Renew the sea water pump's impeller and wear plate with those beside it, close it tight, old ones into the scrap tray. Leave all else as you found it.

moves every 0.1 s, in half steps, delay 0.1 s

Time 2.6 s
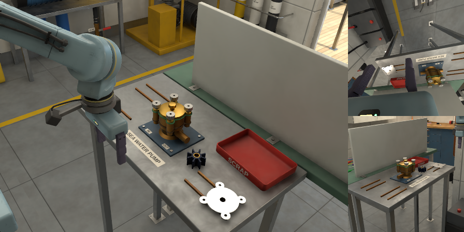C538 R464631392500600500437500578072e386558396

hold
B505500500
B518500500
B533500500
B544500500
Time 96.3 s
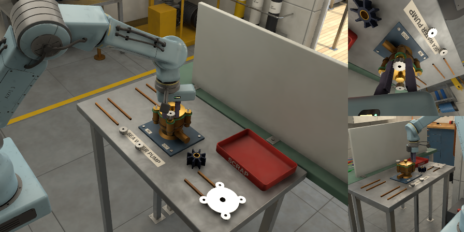C538 R498657449500600500407500463025e437574407

R506498492500398500500e515514467
R508498493500400500500
R509498496500410500500
R505498498500448500500
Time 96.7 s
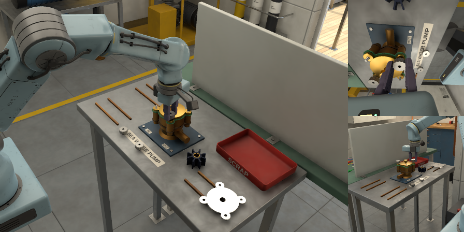C538 R500657448500600499456500410025e440577401

R503498499500482500510
R500498500500498500509
hold
hold
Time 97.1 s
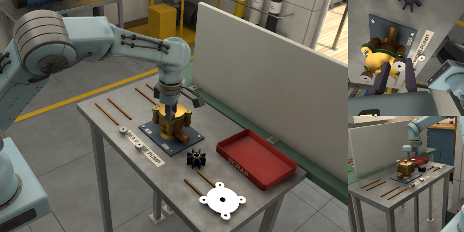C538 R500656448500600499463500407034e440577400

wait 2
R493500501500542500500
R487500503500586500500
R487500504500600500500
R491502509500600500500
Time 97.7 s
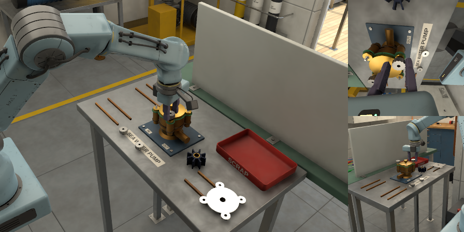C538 R498656448500600499429500430034e437574404

R494500512500602500500e488492523
R495500513500602500500
R499500511500600500500
R503500515501604498500
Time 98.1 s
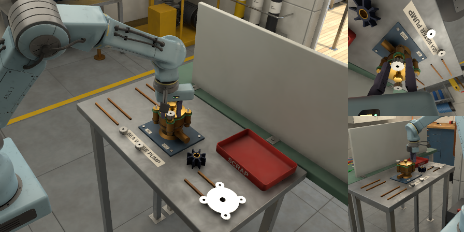C538 R497657450500600500400500499034e435573410

R505500516501606498500
R507500513500606500500
R510500512499604502500
R513500509500608500500
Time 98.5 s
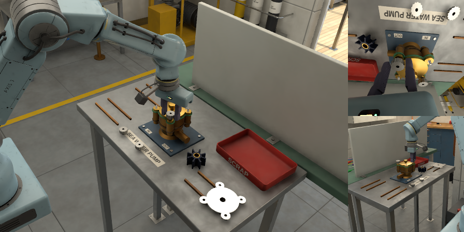C538 R498657453500600500430500572034e434572417

R512500506500610500500e502502523
R514500503500610500500e503504520
R516502499500612500500
R514500498500610500500
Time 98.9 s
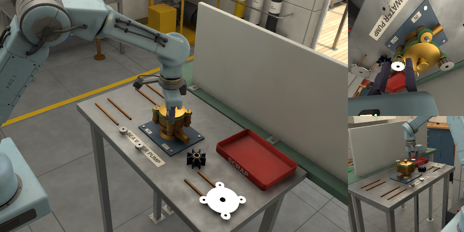C538 R502657454500600500507500600034e434573423

R514498494500612500500
R513500491500612500500
R510500489500610500500
R507500486500612500500
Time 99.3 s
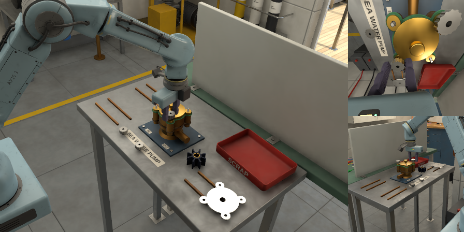C538 R505656453500600499586500551034e434573429

R505500485500610500500
R501500485501610498500e494498512
R497500485501612498500
R495500484500610500496
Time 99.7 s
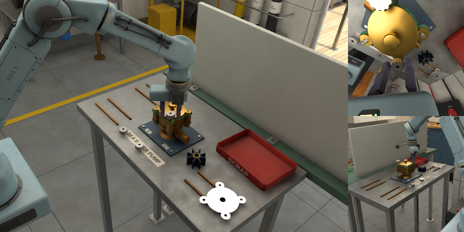C538 R505656450501600499598499480034e432573432

R491500491500610500500
R488500494500602500485
R490500497500562500500
R498500499501522498500
